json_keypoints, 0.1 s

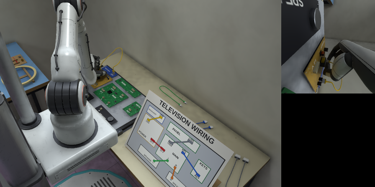R 460 463 52, 83 15 -54, -10 99 13, 1, tips 25 50 154, 26 81 156, 9 64 89, -14 61 79, -31 59 72. Base. Camera -142 -636 967, 47 57 -67, 77 -64 0
{"arm": {"points": [360.8, 444.1, 117.1, 461.2, 452.4, 51.1, 459.2, 472.8, 53.8], "thumb": [25.1, 50.5, 153.7], "index": [26.2, 81.3, 156.3], "middle": [9.5, 63.6, 89.4], "ring": [-14.2, 61.3, 79.4], "little": [-31.2, 59.4, 72.4]}, "base": [0.0, 0.0, 0.000]}

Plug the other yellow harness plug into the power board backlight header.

{"arm": {"points": [358.9, 444.1, 115.1, 459.4, 452.6, 49.3, 457.4, 472.4, 51.9], "thumb": [27.7, 62.7, 148.7], "index": [28.7, 67.4, 149.2], "middle": [9.5, 63.6, 90.1], "ring": [-14.3, 61.6, 78.8], "little": [-30.9, 59.1, 72.9]}}
